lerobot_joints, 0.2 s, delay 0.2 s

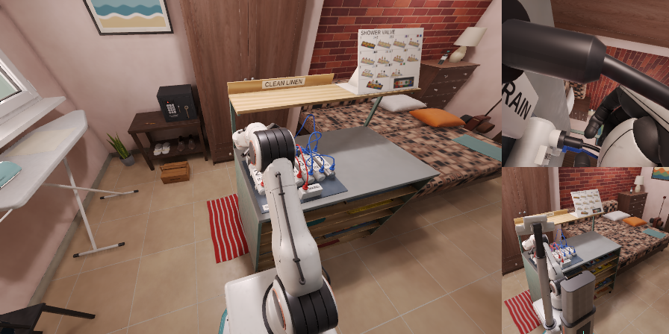R joints 0 43 82 -108 74 32, 754 -262 969, -26 -86 -44, 93 -35 11, 12, tips 25 43 154, 25 91 157, 9 62 105, -14 57 94, -31 56 83. Torso joints 470. Base. Head -15 43. Camera 23 135 1542, 71 -19 -68, -26 -97 0
{"j1.pos": 0.4, "j2.pos": 42.9, "j3.pos": 81.6, "j4.pos": -108.4, "j5.pos": 74.0, "j6.pos": 31.9, "grip.pos": 9, "thumb_x.pos": 24.6, "thumb_y.pos": 42.6, "thumb_z.pos": 154.5, "index_x.pos": 24.7, "index_y.pos": 90.7, "index_z.pos": 156.9, "middle_x.pos": 8.8, "middle_y.pos": 61.8, "middle_z.pos": 105.3, "ring_x.pos": -13.8, "ring_y.pos": 56.9, "ring_z.pos": 93.7, "little_x.pos": -30.6, "little_y.pos": 56.1, "little_z.pos": 82.6, "t1.pos": 469.7, "forward.pos": 0.0, "left.pos": 0.0, "turn_left.pos": 0.0, "pan.pos": -15.0, "tilt.pos": 43.0}

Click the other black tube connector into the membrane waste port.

{"j1.pos": -2.7, "j2.pos": 44.0, "j3.pos": 76.5, "j4.pos": -103.4, "j5.pos": 74.8, "j6.pos": 23.0, "grip.pos": 8, "thumb_x.pos": 24.4, "thumb_y.pos": 42.8, "thumb_z.pos": 154.4, "index_x.pos": 24.2, "index_y.pos": 89.7, "index_z.pos": 156.4, "middle_x.pos": 8.7, "middle_y.pos": 62.1, "middle_z.pos": 105.7, "ring_x.pos": -13.9, "ring_y.pos": 56.6, "ring_z.pos": 93.8, "little_x.pos": -30.2, "little_y.pos": 55.0, "little_z.pos": 84.4, "t1.pos": 469.6, "forward.pos": 0.0, "left.pos": -0.1, "turn_left.pos": 0.0, "pan.pos": -15.0, "tilt.pos": 43.0}
